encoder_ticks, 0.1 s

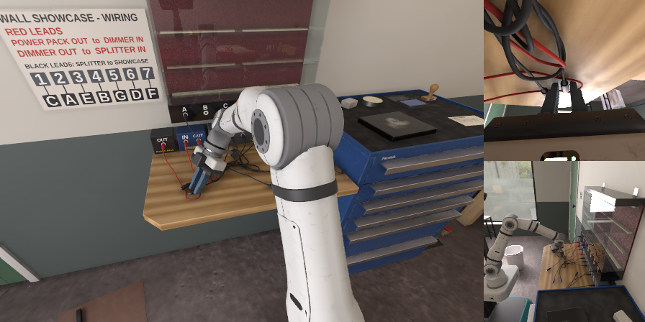R joints -13 24 96 34 76 -124, 514 230 16, -31 48 -82, -83 -55 0, 18. Torso joints 283. Base. Camera 10 140 480, 80 -9 -59, -11 -99 0
1898,2326,3137,2433,2913,643,18,283,0,0,2048

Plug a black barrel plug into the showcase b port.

1898,2328,3139,2433,2911,642,0,283,0,0,2048
